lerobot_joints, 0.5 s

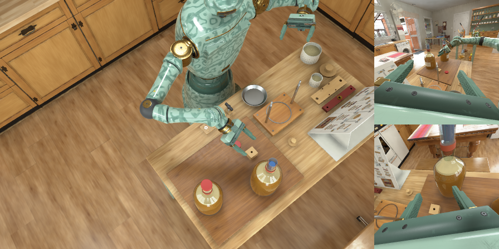R joints 96 70 -77 115 -133 55 20, 630 -288 217, 77 28 -58, 33 -94 -1, 75. L joints 26 64 17 142 -82 51 -43, 417 178 363, 45 -89 -7, -86 -41 -30, 110. Torso joints 204. Base. Camera 949 -731 1545, -39 20 -90, 62 78 -9
{"right_j1.pos": 96.1, "right_j2.pos": 69.8, "right_j3.pos": -76.7, "right_j4.pos": 114.5, "right_j5.pos": -132.7, "right_j6.pos": 55.2, "right_j7.pos": 20.1, "right_grip.pos": 68, "left_j1.pos": 26.5, "left_j2.pos": 63.6, "left_j3.pos": 16.7, "left_j4.pos": 141.9, "left_j5.pos": -81.9, "left_j6.pos": 50.5, "left_j7.pos": -43.0, "left_grip.pos": 100, "t1.pos": 203.7, "forward.pos": 0.0, "left.pos": 0.0, "turn_left.pos": 0.0}

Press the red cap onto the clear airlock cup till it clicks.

{"right_j1.pos": 81.9, "right_j2.pos": 80.2, "right_j3.pos": -79.8, "right_j4.pos": 125.7, "right_j5.pos": -136.5, "right_j6.pos": 38.6, "right_j7.pos": 24.0, "right_grip.pos": 68, "left_j1.pos": 26.5, "left_j2.pos": 63.6, "left_j3.pos": 16.7, "left_j4.pos": 142.0, "left_j5.pos": -82.0, "left_j6.pos": 50.5, "left_j7.pos": -42.9, "left_grip.pos": 100, "t1.pos": 203.7, "forward.pos": 0.1, "left.pos": 0.0, "turn_left.pos": 0.0}
